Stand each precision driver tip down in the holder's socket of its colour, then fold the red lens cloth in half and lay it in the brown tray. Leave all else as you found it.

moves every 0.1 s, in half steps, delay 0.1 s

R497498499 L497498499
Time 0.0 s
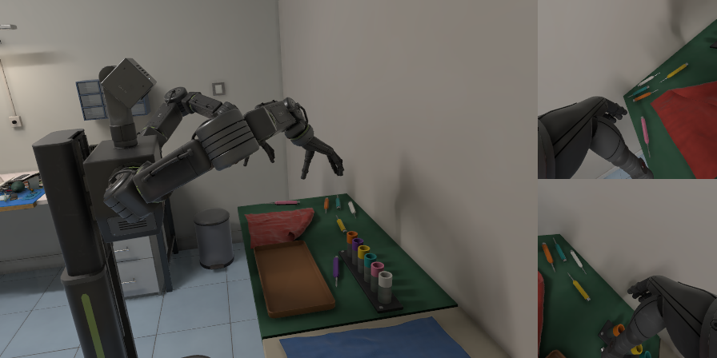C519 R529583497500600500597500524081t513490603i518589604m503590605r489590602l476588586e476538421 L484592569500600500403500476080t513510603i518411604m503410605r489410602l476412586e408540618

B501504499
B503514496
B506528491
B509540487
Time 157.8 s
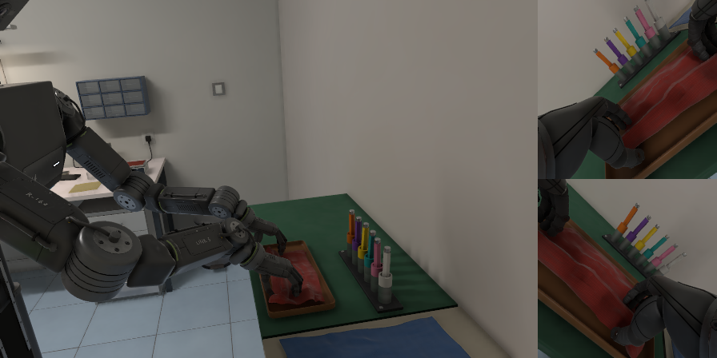C519 R497635439510599502598490514040t513513605i518566605m503566605r490566602l476567592e429571375 L491635482510599501402510486040t513488604i518435605m503434605r489433602l477432592e393590507

hold
Rt500505500i500495500m500495500r500495500l500495500 L498500501t500495500i500505500m500505500r500505500l500505500
R500498500
R502498499t500505500i500495500m500495500r500495500l500495500 L501500502t500495500i500505500m500505500r500505500
Rt500504500i500495500m500495500r500495500l501495500 Lt500496500i500505500m500505500r500505500l500505500
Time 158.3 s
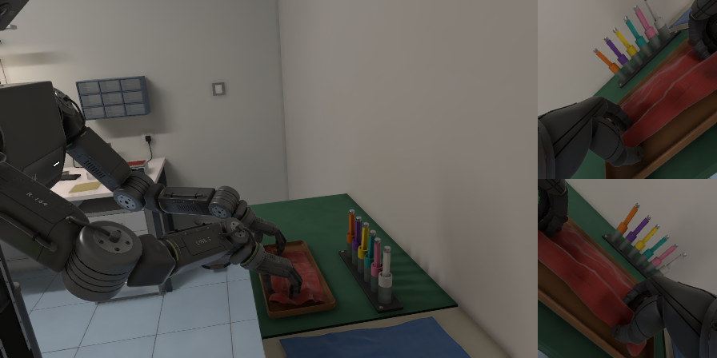C519 R498635439510599502598490514031t513518605i518561605m503561605r490562602l476562592e429571375 L491635482510599501402510486031t513483604i518439605m503439605r489438602l477437592e393590507

R502500499t500504500i500495500m500495500r500495500l501495500 L503498501t500497500i500505500m500505500r500505500l500505500
Rt500504500i500495500m500495500r500495500l500495500 Lt500497500i500505500m500505500r500505500l500505500
R503500501t500505500i500495500m500495500r500495500l500495500 L502498499t500496500i500505500m500505500r500505500l500505500
Rt500505500i500495500m500495500r500495500l500495500 L502498499i500505500m500505500r500505500l500505500
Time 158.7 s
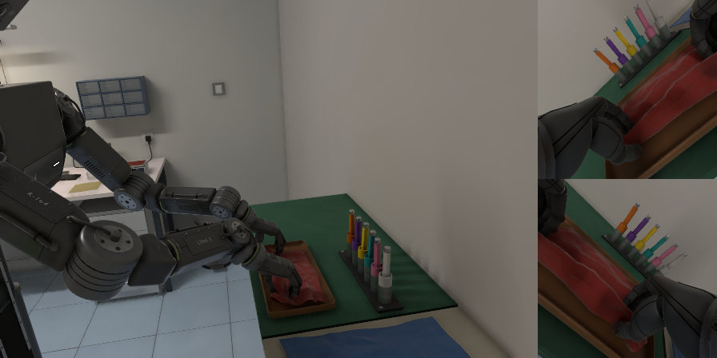C519 R498636439510599502598490514021t513522605i518555605m503556605r490556602l477557592e429571375 L492635482510599501402510486022t513480604i518445605m503445605r489444602l476442592e394590507

Rt500505500i500495500m500495500r500495500l500495500 L503498501t500496500i500505500m500505500r500505500l501506500
R500498500t499505500i500495500m500495500r500495500l500495500 Lt500496500i500506500m500505500r500506500l501506500
R500498500t499505500i500495500m500495500r500495500l500495500 L501498502t500496500i500506500m500505500r500506500l500506500
R502498499t500505500i500495500m500495500r500495500l500495500 Lt499496500i500506500m500505500r500506500l500505500
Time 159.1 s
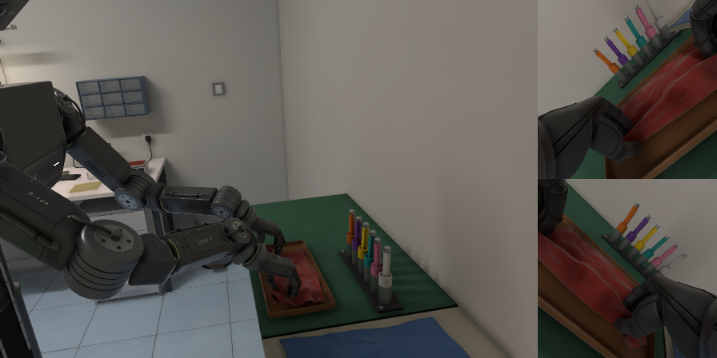C519 R499635439510599502598490514009t513528605i518549606m503550605r490550602l477550592e429570376 L492635483510599501402510486011t513475604i518452606m503451605r489451602l477450592e394590507

R503498501t500505500i500494500m500495500r500495500l500495500 L502500499t499496500i500506500m500505500r500506500l500505500
Rt500506500i500494500m500495500r500495500l500495500 L502500499t500495500i500506499m500506500r500506500l500506500
Rt500506500i500494499m500494500r500495500l500495500 Lt500495500i500507498m500506500r500506500l500506500
Rt500507499i500493498m500494499r500495500l500495500 Lt500495500m500506499r500506500l500506500
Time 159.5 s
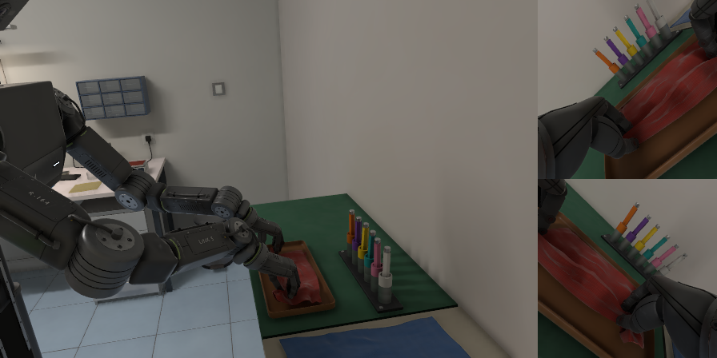C519 R499635439510599502598490514001t513531606i518545606m503545606r490544602l476544592e429570376 L493635483510599501402510486001t513471605i518458605m503458606r489458603l476456592e395589506

Rt500509499m500493499r500495500l501496500 L498498501t500494500m500505499
R497500499t500511497m500497498 Lt500493500
Rt501521492i498490496m501494496 Lt501492497
Rt503531487i497484493m501490495l500499500 Lt502482494i499509497m501507497
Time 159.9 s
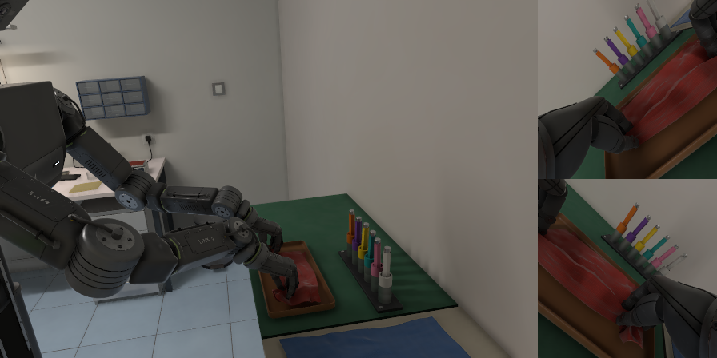C519 R499635439510599502598490514000t513532606i518544606m503544606r490539602l477540592e429570376 L493635483510599501402510486000t513470606i518458605m503459607r489462603l476460592e395589506

Rt503532486i497483492m501489495 Lt503474488i498514494m501509495
Rt503531487 Lt503472487i498514493m501509495
hold
Li498515493
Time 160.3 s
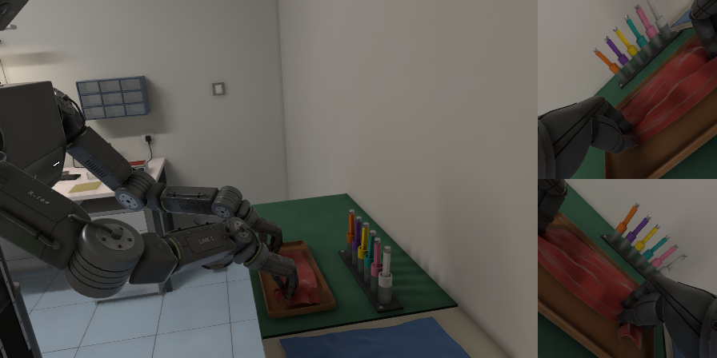C519 R499635439510599502598490514000t513535606i520544606m501542606r490539602l477540592e429570376 L493635483510599501402510486000t514468605i517457606m505460606r489462603l477460592e395589506

R497496499 L497496499t502475489
R496484500501500497500t502526489i496483493m503491496e504492494 L496484500501500497500t501477490i499514494m498508496
R494468500501500493500t502525490i496484493e505488485 L494468500501500493500t500478491m498507496
R491448499502500488500t502524491 L490448502502500488500t500479492i498512495e492498527
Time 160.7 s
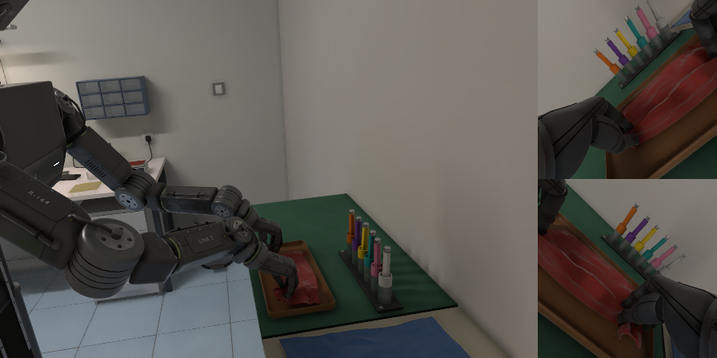C519 R499634439512599502598488514000t513535606i518544606m503542607r490539602l477540592e429569375 L493633483511599502402512486000t514468605i517457606m504461606r489462603l477460592e394590507

R487432501503500486500t502523491i498485494m501492496 L486434502503500486500t500480492e490498532
R485424500503500486500 L483426501502500484500t500481492
R480422499502500484500t502522492 L478424500502500484500i495510495
R473426498502500484500 L472426501502500484500t499482493i494509496m499505497
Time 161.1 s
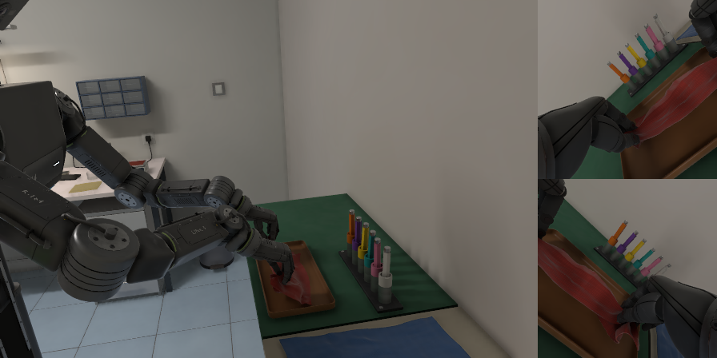C519 R497622439519598503597480514000t513535606i519544606m503542607r490539602l477540592e430567369 L491622483520598503403520486000t515468605i522459605m505462605r489462603l477460592e391590512

R465430499502500484500t501522492 L465430499503500486500i495510496
R454436498501500487500 L454436499503500486500
R445440497501500487500i498486494e493492468 L445442497502500488500
R438446496502500488500e491494469 L440448497502500488500
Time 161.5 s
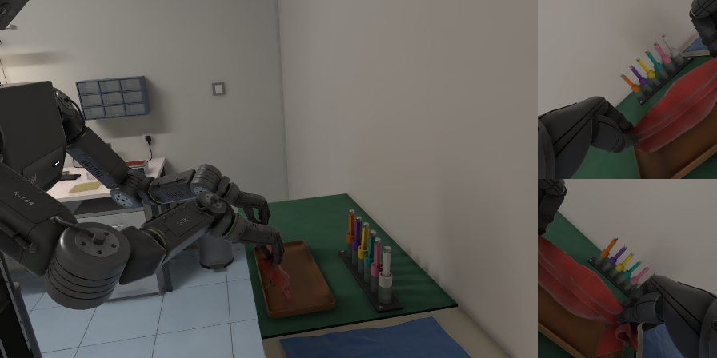C519 R491611439528596504595472514000t514535606i519544606m503542607r490539602l477540592e428566363 L485611483528596504405528486000t514467605i518457606m503463605r489462603l477460592e386591515

R438450496502500488500e490494472 L438452496502500488500m501504498
R443460498502500490500 L444460495502500490500
R454468498501500493500 L454468498501500493500
R471480497 L469480498500500496500
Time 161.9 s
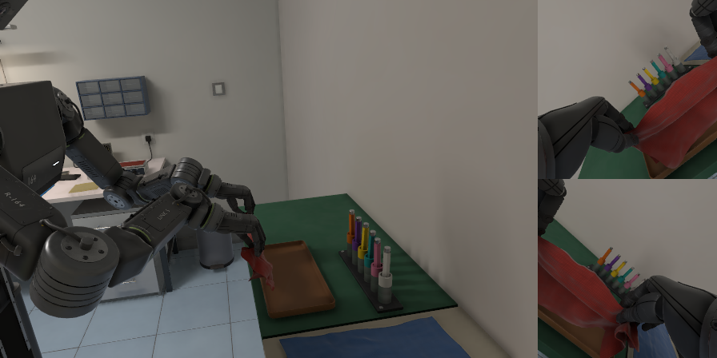C519 R482604438533594505593466513000t514535606i522543606m503542607r490539602l477540592e427566359 L476604482533594505407534486000t514468605i518457606m504462605r489462603l477460592e380593518

R484490498
hold
hold
R498498501
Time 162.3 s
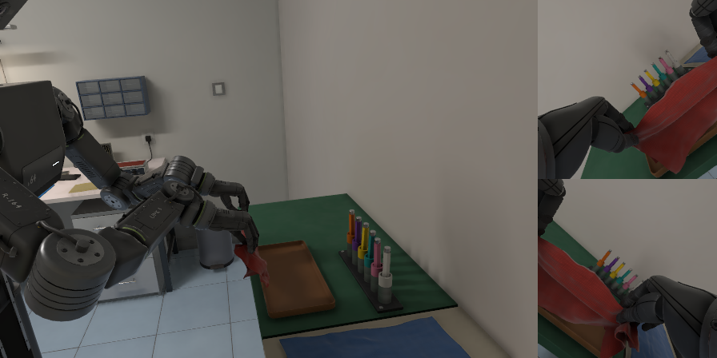C519 R481603438534594505593466513000t514535606i522543606m503542607r490539602l477540592e426566358 L474603482534594505407534486000t514468605i518457606m504462605r489462603l477460592e378593519

L498498501
hold
hold
hold
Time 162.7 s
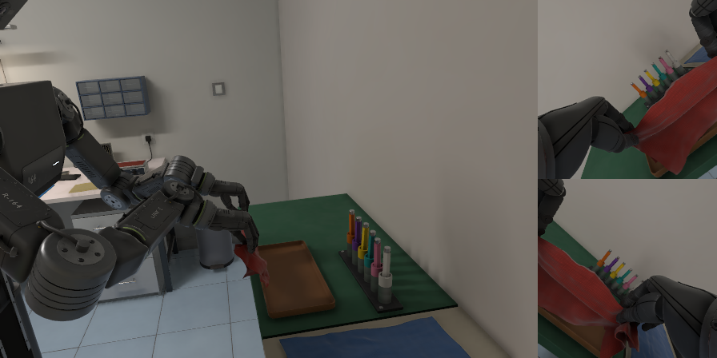C519 R481603438534594505593466513000t514535606i522543606m503542607r490539602l477540592e426566358 L474603482534594505407534486000t514468605i518457606m504462605r489462603l477460592e378593519

hold
hold
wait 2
R494512496 L496506495
R492528492499500503500 L492516492499500503500
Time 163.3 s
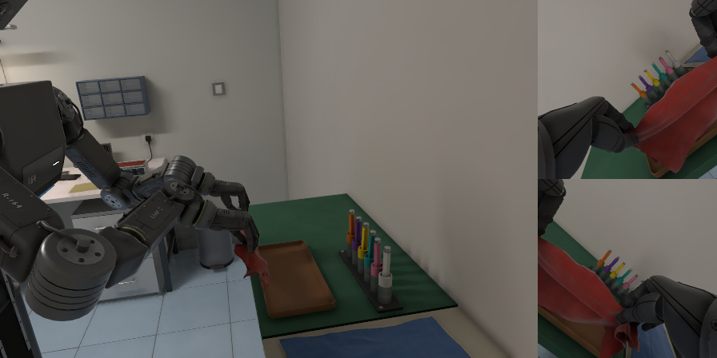C519 R480603438534594505593466513000t514535606i522543606m503542607r490539602l477540592e426566358 L474603482534594505407534486000t514468605i518457606m504462605r489462603l477460592e378593519

R488544488 L491526489500500504500
R489550485500500504500 L490532487500500506500
R492556486499500507500 L495536487499500507500
R502558488499500509500e494510502 L502536490499500507500
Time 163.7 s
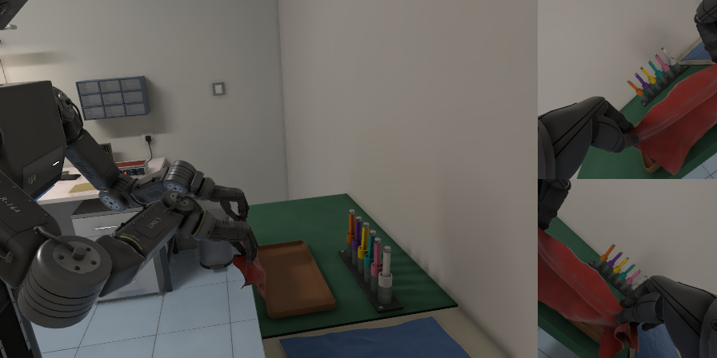C519 R479611436531595505594468514000t514535606i522543606m503542607r490539602l477540592e424568357 L473608480531595505406532486000t514468605i518457606m504462605r489462603l477460592e377594517

R519548499499500509500e506504515 L521532498498500510500
R536538504498500512500 L540526507498500512500
R550524512498500512500 L554520515498500512500
R556516516498500512500 L559516517498500512500
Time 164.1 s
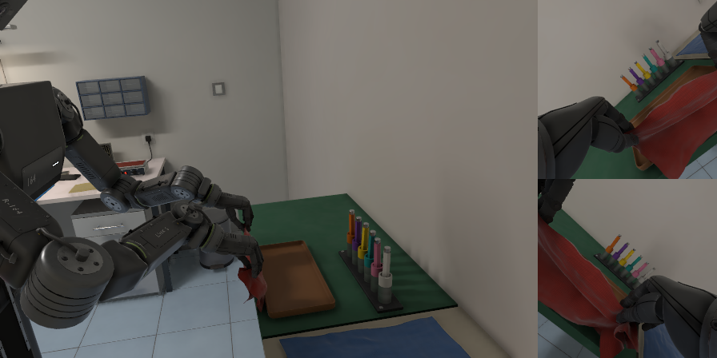C519 R484619436525597504596474514000t514535606i522543606m503542607r490539602l477540592e425569360 L478613481525597504404526486000t514468605i518457606m504462605r489462603l477460592e382594515

R559514517499500509500 L561516518498500510500
R559514517499500507500 L562516520499500507500
R559514517500500504500 L562520520500500504500e551474492
R557518518499500503500 L561524518499500503500
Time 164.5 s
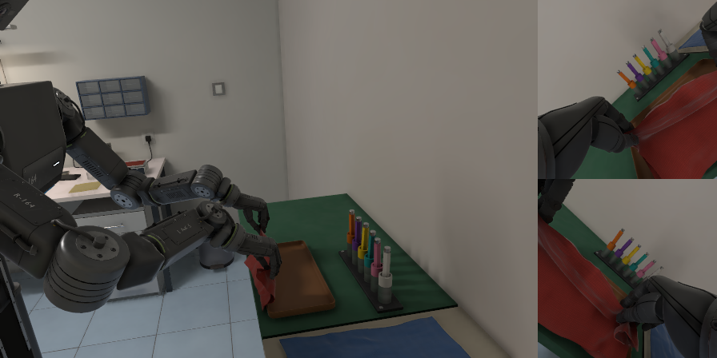C519 R494621439521598503597479514000t514535606i522543606m503542607r490539602l477540592e429568367 L489616483520598503403521486000t514468605i518457606m504462605r489462603l477460592e390590513

R554520516 L560530520
R554520516 L558532519
R551522514 L555534518
R547524513e513496553 L552536515
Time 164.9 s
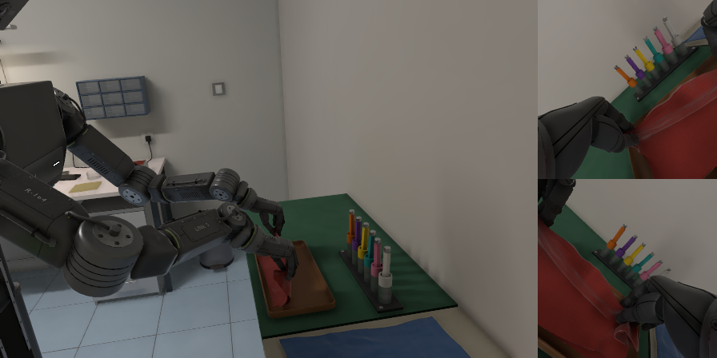C519 R503625442520598503597480514000t514535606i522543606m503542607r490539602l477540592e431568375 L499622486519598503403520486000t514468605i518457606m504462605r489462603l477460592e397586511

R540526512e511496552 L547536513501500497500
R535528511501500497500 L541538511
R530526509 L538536513
R527528508501500497500 L534536510500500496500
